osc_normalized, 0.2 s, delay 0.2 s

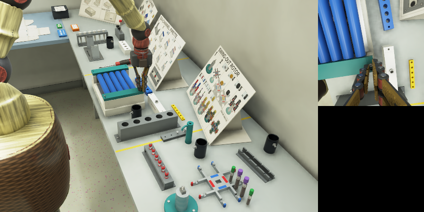R 582 294 124, 0 0 -100, 99 -10 0, 7. Base. Camera 205 -851 886, 31 75 -59, 93 -36 3

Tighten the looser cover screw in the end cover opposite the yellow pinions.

[-0.010, 0.006, 0.001, 0.002, -0.004, -0.274, 1.00, 0.000, 0.000, 0.000]
